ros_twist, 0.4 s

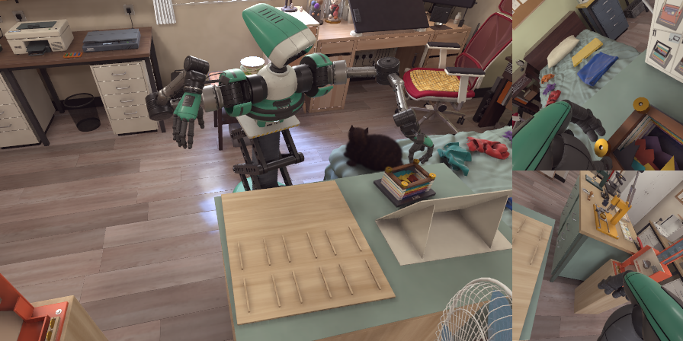R 327 -449 308, 0 0 -100, 76 -65 0, 96, tips 15 -12 123, 21 106 124, 4 106 125, -13 107 122, -28 104 102. L 583 376 104, 2 -1 -100, -34 -94 0, 29, tips 15 -25 124, 23 -69 126, 7 -69 125, -10 -40 66, -21 -39 59. Base. Camera 1212 -638 925, -68 32 -66, 42 91 0

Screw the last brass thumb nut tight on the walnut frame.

right_twist: {linear: {x: 0.000, y: 0.000, z: 0.000}, angular: {x: 0.00, y: 0.00, z: 0.00}}
right_gripper: {position: 0.096}
right_thumb: {thumb_x: 0.000, thumb_y: 0.000, thumb_z: 0.000}
right_index: {index_x: 0.000, index_y: 0.000, index_z: 0.000}
right_middle: {middle_x: 0.000, middle_y: 0.000, middle_z: 0.000}
right_ring: {ring_x: 0.000, ring_y: 0.000, ring_z: 0.000}
right_little: {little_x: 0.000, little_y: 0.000, little_z: 0.000}
left_twist: {linear: {x: 0.001, y: 0.000, z: -0.001}, angular: {x: 0.00, y: -0.01, z: 2.02}}
left_gripper: {position: 0.029}
left_thumb: {thumb_x: 0.000, thumb_y: 0.000, thumb_z: 0.000}
left_index: {index_x: 0.000, index_y: 0.000, index_z: 0.000}
left_middle: {middle_x: 0.000, middle_y: 0.000, middle_z: 0.000}
left_ring: {ring_x: 0.000, ring_y: 0.000, ring_z: 0.000}
left_little: {little_x: 0.000, little_y: 0.000, little_z: 0.000}
cmd_vel: {linear: {x: 0.000, y: 0.000}, angular: {z: 0.000}}
